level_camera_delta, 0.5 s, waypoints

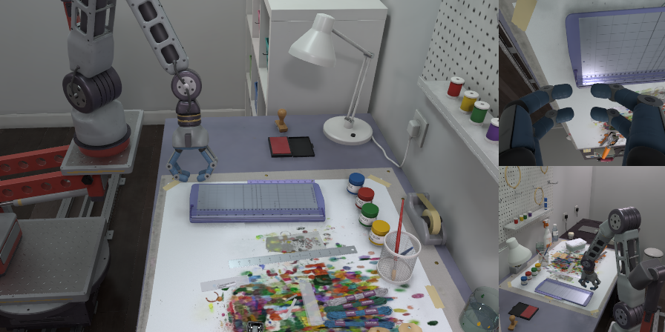R -136 755 946, 5 94 -34, 100 -5 0, 22, tips 18 -19 131, 18 19 130, -18 19 130, -18 -19 130. Base. Camera 853, 1 60 80, 100 -2 0

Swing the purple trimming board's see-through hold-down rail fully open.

R492516478496496506501t500500500i500500500m500500500r500500499 B500500500
